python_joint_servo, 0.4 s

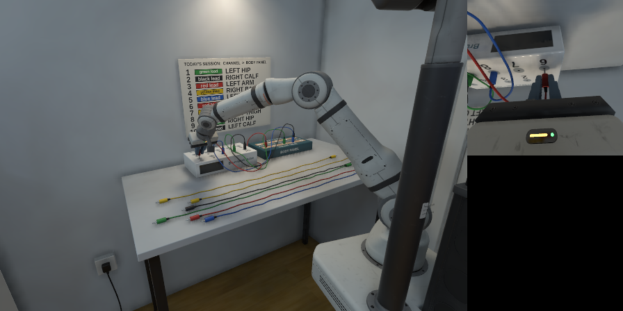R joints -47 34 76 -35 39 55, 623 483 105, 64 15 -76, -23 97 0, 13. Torso joints 271. Base. Camera -399 573 427, 92 -22 -32, -24 -97 -4
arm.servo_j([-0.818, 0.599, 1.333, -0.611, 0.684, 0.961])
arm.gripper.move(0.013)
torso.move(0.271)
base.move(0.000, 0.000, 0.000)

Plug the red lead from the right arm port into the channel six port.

arm.servo_j([-0.818, 0.605, 1.345, -0.625, 0.669, 0.979])
arm.gripper.move(0.000)
